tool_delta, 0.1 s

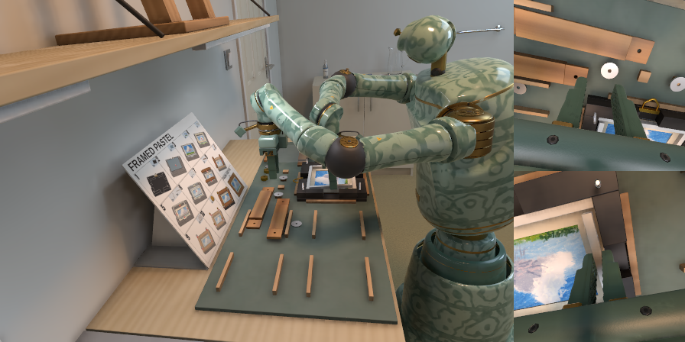R 177 481 968, 7 100 -3, -19 -2 -98, 9. L 8 429 975, 1 100 -1, 21 0 98, 30. Base. Camera 531, -4 40 92, 100 10 0

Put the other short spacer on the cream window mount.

R499501503500493500497 L501500501 B500500500
